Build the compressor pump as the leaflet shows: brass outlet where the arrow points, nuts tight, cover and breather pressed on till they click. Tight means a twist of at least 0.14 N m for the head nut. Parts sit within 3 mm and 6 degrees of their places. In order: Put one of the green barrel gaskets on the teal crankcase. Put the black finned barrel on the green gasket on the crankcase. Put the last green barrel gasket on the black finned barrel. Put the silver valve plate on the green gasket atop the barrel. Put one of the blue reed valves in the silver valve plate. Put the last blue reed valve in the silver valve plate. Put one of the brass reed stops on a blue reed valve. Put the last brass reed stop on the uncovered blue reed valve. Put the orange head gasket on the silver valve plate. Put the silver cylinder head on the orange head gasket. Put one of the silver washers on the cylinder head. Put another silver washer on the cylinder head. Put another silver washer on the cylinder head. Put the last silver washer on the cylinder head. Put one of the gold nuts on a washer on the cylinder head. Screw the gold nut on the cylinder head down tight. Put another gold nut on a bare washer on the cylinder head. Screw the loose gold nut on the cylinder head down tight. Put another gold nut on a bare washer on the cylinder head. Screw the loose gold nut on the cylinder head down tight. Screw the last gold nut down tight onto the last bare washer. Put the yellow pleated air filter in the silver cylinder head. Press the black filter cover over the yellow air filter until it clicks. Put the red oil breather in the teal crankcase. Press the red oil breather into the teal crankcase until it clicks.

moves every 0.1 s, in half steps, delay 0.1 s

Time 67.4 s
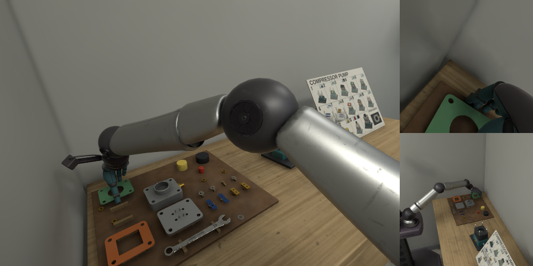C523 R422598374492600495446500584096t515491624i521602625m504602625r487603621l472602604e518523311

Rt500505500i500496500m500494501r500495500
Rt500504500i500497500r500495500l500498501
Rt500505501m500498500l500499501
Rt499502500r500498500
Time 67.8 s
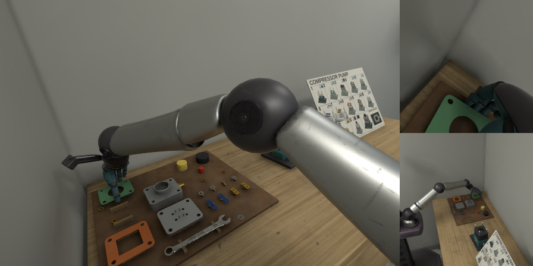C523 R422598374492600495446500584083t516497624i521596626m504595626r487597621l472596606e518523311

Rt499504501r500496500l500496501
Rt500506500i500498500l500497501
Rm500499500r500499500
R502492498r500499500
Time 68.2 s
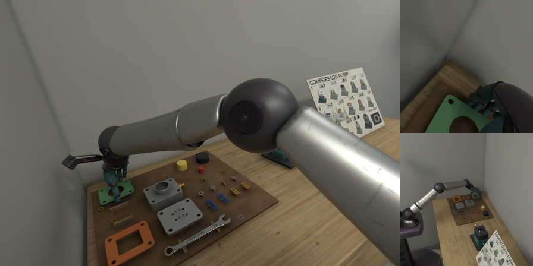C523 R422598374492600495446500584081t515499624i521595626m504595625r487594621l472593608e518523311

R502486498
R502476500t499504501i500499500
R502470500t499503500
R502474500t499502500i500500501
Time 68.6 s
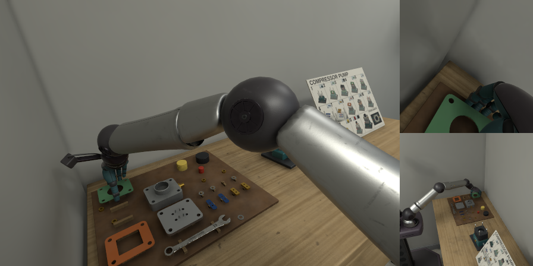C523 R422597374492600495446500584081t516499624i521595625m504595625r487595621l472593608e518522311

Rt500503500i500499500
Rt500503501i500499500
Rt500504501
Rt500503501
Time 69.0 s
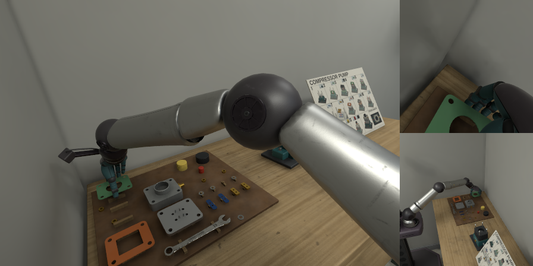C523 R422594374492600496446499584081t515499624i521595625m504595625r487594621l472593608e518521310

Rt500505500
R524490505i500498500
R559478516t500506500m500498500l500499501
R596462528i500497500m500497500
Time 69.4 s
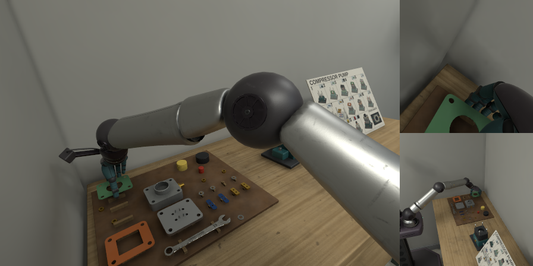C523 R424593374492600495446500584081t516499624i521595625m504595625r487595621l472593608e519521310

R618452533t499504501i500498501
R624450534m500499500
R626450534500498500500t499503500i500499500
R627450536t500505500m500499500
